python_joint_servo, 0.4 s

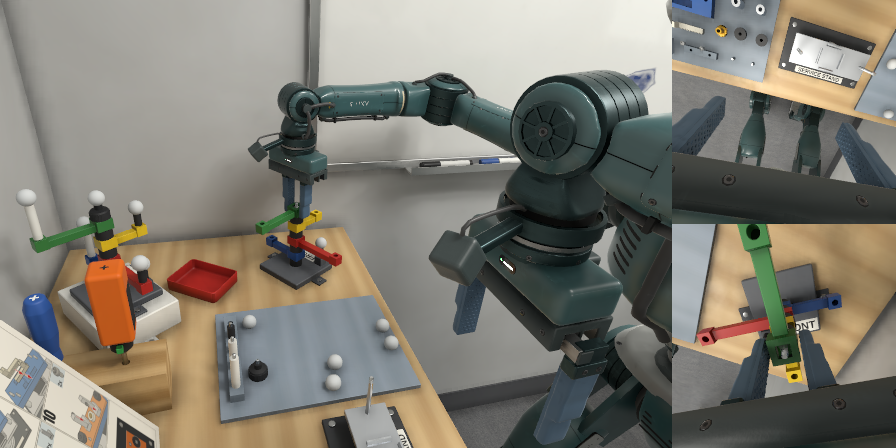R joints 112 71 -111 81 -83 91 -25, 461 -496 145, 0 -1 -100, 55 -84 1, 31. L joints 117 27 -92 98 -65 97 -108, 414 78 271, 0 0 -100, 0 -100 0, 110. Torso joints 331. Base. Camera 645 306 555, -28 -84 -47, -96 29 5
right.servo_j([1.962, 1.245, -1.943, 1.407, -1.456, 1.588, -0.439])
right.gripper.move(0.031)
left.servo_j([2.044, 0.478, -1.607, 1.711, -1.128, 1.690, -1.890])
left.gripper.move(0.110)
torso.move(0.331)
base.move(0.000, 0.000, 0.000)

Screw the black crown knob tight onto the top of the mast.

right.servo_j([2.013, 1.238, -1.999, 1.406, -1.438, 1.583, -0.441])
right.gripper.move(0.037)
left.servo_j([2.043, 0.479, -1.607, 1.712, -1.129, 1.689, -1.889])
